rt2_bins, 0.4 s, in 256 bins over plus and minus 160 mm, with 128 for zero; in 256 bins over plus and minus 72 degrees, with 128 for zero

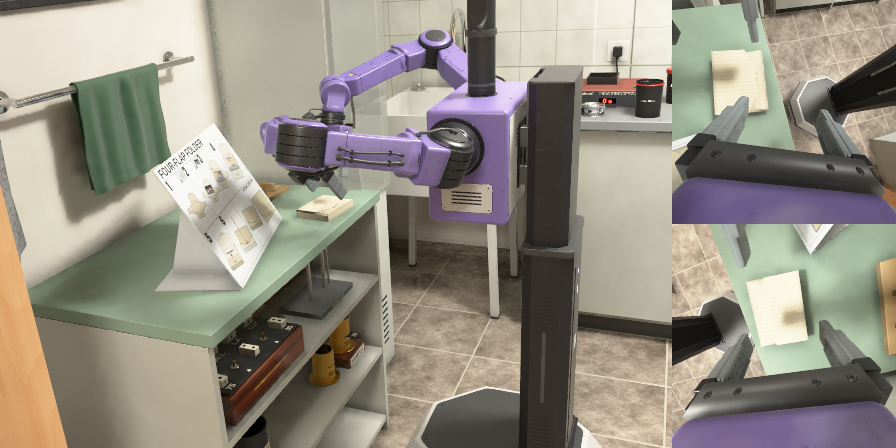R 484 -86 102, 5 31 -95, 99 -15 0, 94. L 424 49 100, -25 -56 -79, -91 41 -1, 94. Base. Camera -294 1541 626, 40 -85 -35, -91 -40 -8

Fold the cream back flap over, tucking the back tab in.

1 128 128 128 128 128 128 1 128 128 128 128 128 128 0 128 128 128
